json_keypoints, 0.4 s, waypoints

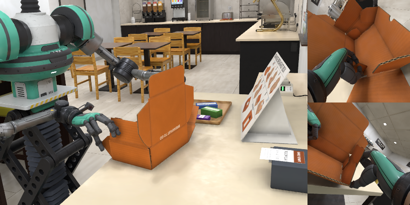R 356 -94 79, 67 -14 -73, 71 -17 68, 85, tips 15 -3 125, 27 96 126, 6 97 125, -10 40 66, -21 39 59. L 490 121 35, 17 -8 -98, -7 99 -9, 0, tips 20 -38 108, 20 -54 105, 6 -46 62, -10 -43 56, -22 -42 51. Base. Camera 943 -921 495, -43 86 -28, 90 43 -5
{"right": {"points": [275.9, -77.3, 167.4, 318.5, -85.0, 43.9, 393.1, -103.2, 115.1], "thumb": [15.0, -3.3, 124.5], "index": [26.8, 96.1, 125.5], "middle": [5.8, 96.6, 125.2], "ring": [-9.9, 40.0, 66.0], "little": [-21.0, 38.8, 59.3]}, "left": {"points": [470.4, 129.8, 152.9, 489.5, 130.5, 34.0, 490.9, 110.7, 35.8], "thumb": [19.5, -37.8, 107.9], "index": [19.6, -53.5, 105.4], "middle": [6.5, -46.2, 61.6], "ring": [-10.3, -42.8, 55.6], "little": [-21.9, -41.7, 50.6]}, "base": [0.0, 0.0, 0.000]}

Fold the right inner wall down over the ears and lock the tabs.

{"right": {"points": [342.6, -86.2, 196.0, 352.7, -84.8, 65.4, 445.3, -90.2, 114.7], "thumb": [14.6, -3.7, 124.8], "index": [26.0, 96.6, 125.9], "middle": [5.8, 96.1, 125.3], "ring": [-9.9, 40.1, 66.4], "little": [-20.6, 38.8, 59.4]}, "left": {"points": [472.1, 131.2, 144.7, 490.3, 131.6, 25.6, 491.6, 111.7, 27.5], "thumb": [19.6, -54.7, 97.0], "index": [21.3, -42.5, 99.1], "middle": [6.5, -45.0, 62.8], "ring": [-9.7, -41.5, 56.9], "little": [-21.6, -41.7, 50.7]}, "base": [0.1, 0.0, 0.001]}
